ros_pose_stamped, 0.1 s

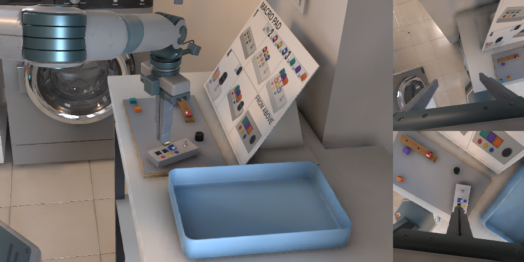R 628 -219 73, 0 0 -100, 51 -86 0, 2. L 690 311 231, 0 0 -100, 0 -100 0, 128. Camera 539 -1495 868, 11 85 -52, 99 -10 5
right_pose: {position: {x: 0.6280, y: -0.2193, z: 0.0729}, orientation: {x: -0.965, y: -0.262, z: -0.001, w: 0.001}}
right_gripper: {position: 0.0025}
left_pose: {position: {x: 0.6900, y: 0.3113, z: 0.2306}, orientation: {x: -1.000, y: 0.000, z: 0.001, w: 0.000}}
left_gripper: {position: 0.1280}

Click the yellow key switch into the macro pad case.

right_pose: {position: {x: 0.6282, y: -0.2196, z: 0.0632}, orientation: {x: -0.965, y: -0.262, z: -0.001, w: 0.001}}
right_gripper: {position: 0.0005}
left_pose: {position: {x: 0.6897, y: 0.3111, z: 0.2308}, orientation: {x: -1.000, y: 0.000, z: 0.000, w: 0.000}}
